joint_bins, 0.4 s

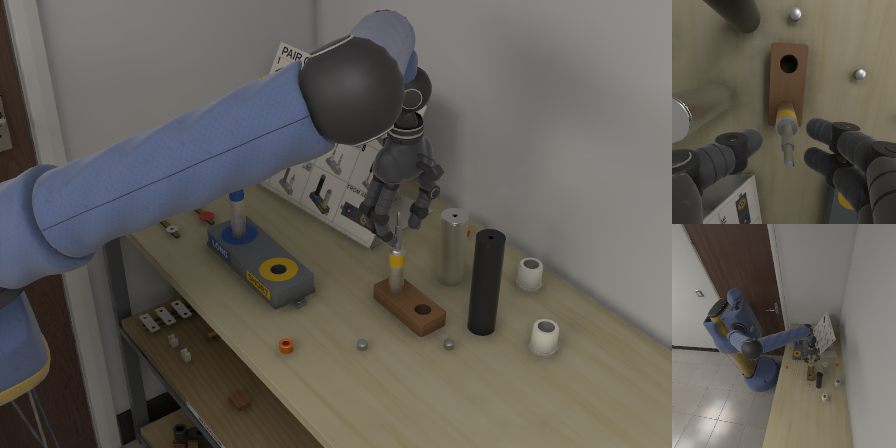R joints 130 41 -132 105 -70 25 -31, 757 -330 169, 0 0 -100, -100 5 0, 40, tips 0 -32 177, 15 30 178, -15 31 178. Torso joints 550. Base. Camera -178 -1323 1114, 51 64 -57, 78 -62 0

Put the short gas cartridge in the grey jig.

110 134 138 129 127 113 129 66 128 128 128 128 128 128 128 128 128 128 128 128 128
